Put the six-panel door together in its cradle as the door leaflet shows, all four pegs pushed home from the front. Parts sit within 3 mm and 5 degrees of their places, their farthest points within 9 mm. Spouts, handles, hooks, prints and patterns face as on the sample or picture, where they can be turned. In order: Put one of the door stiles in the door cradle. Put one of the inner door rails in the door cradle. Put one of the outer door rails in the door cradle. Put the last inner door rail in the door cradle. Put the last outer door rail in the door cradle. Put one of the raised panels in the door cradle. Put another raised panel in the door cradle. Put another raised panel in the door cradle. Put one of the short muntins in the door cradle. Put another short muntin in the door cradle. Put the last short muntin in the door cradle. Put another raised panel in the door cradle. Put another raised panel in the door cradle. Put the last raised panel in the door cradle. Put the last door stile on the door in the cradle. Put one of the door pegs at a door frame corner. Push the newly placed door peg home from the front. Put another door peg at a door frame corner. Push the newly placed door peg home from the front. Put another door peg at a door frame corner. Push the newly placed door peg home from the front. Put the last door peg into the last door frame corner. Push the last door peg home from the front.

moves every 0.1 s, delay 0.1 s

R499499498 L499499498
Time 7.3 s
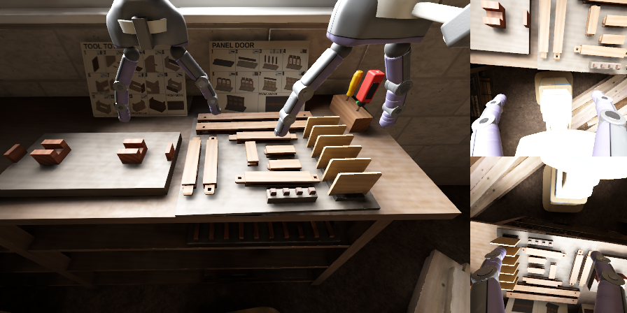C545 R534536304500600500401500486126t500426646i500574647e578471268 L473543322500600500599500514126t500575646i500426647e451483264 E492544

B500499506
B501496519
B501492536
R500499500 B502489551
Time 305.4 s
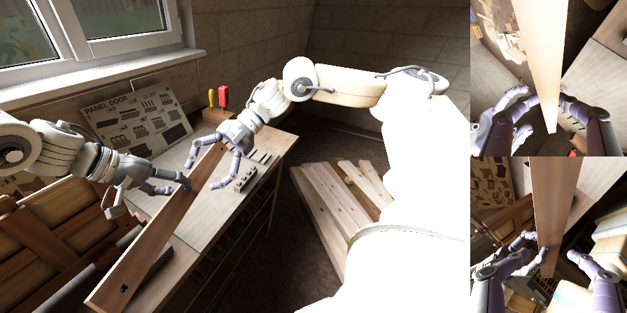C538 R490579334429559461571562465057t500463646i500537646e591536334 L478584329567571524425563522019t500518645i500482646e417529255 E464538

E661490
E650491
E632492
E609494
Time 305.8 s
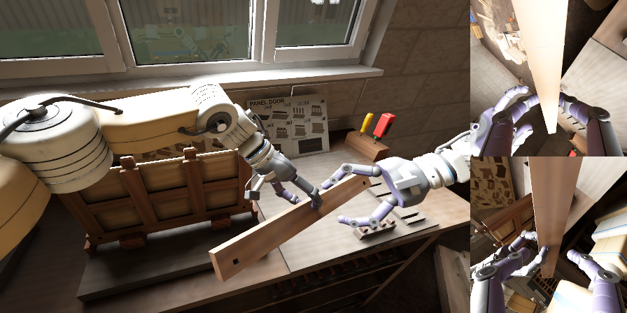C536 R561580316421559515532562428057t500463646i500537646e638537251 L548585320566571475457563565019t500518645i500482646e454530302 E504536

E578495
E545497
hold
hold
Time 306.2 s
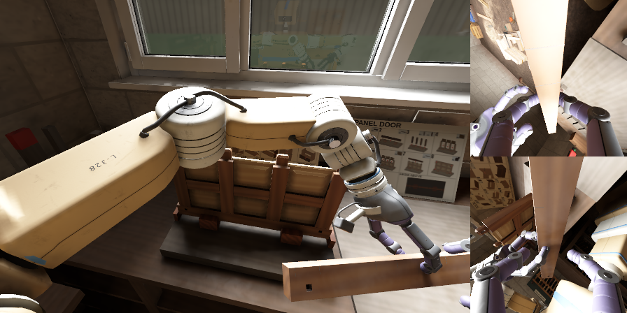C535 R590580286433559545501562421057t500463646i500537646e636537196 L579586294552571452486563576019t500518645i500482646e486531315 E527534

hold
hold
hold
hold
L492495503502501499500
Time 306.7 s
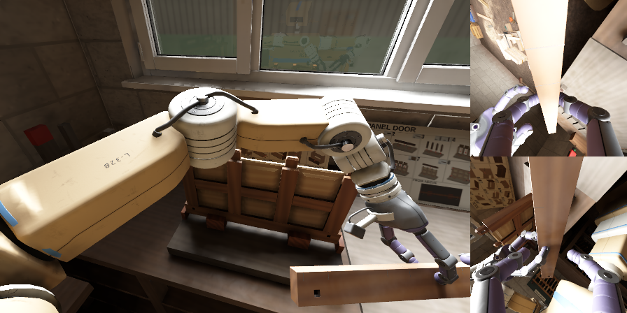C534 R591580283434559547499562421057t500463646i500537646e635537192 L581586292550571450488563577019t500518645i500482646e488531315 E529534

L486491507504502499500
L475485514508503498500
L465479520512505498500
L456473525514506497500
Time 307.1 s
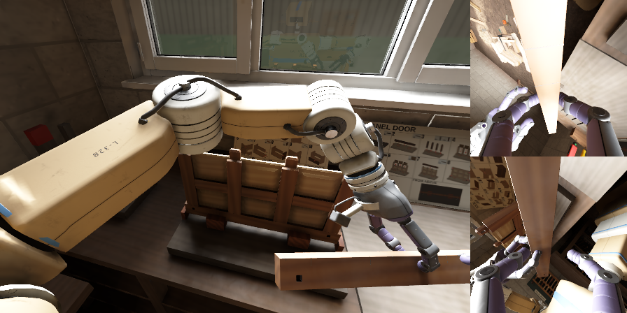C534 R591580283434559547499562421057t500463646i500537646e635537192 L574582297550574455492556583019t500518645i500482646e482527319 E529534

L452469528516507497500
L450469530517508497500
L450470530517508497500
L449469531518508497500
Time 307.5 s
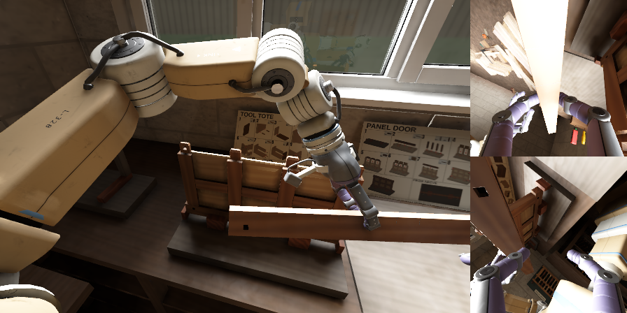C534 R591580283434559547499562421057t500463646i500537646e635537192 L554570310550581469503534594019t500518645i500482646e464515325 E529534

L451470530517507497500e455475497
L450470530517508497500e453476493
L449470530517508497500
L451470529517507497500
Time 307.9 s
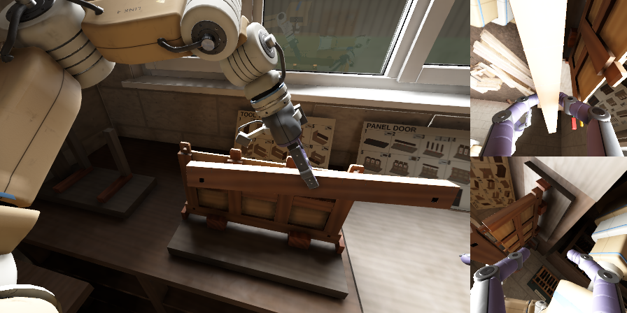C534 R592580283434559547499562421057t500463646i500537646e635537192 L533558324552584485515508599019t500518645i500482646e443504325 E529534

L454472531517507497500
L466479535513506498500
L479486540509504498500
L493496541505502499500
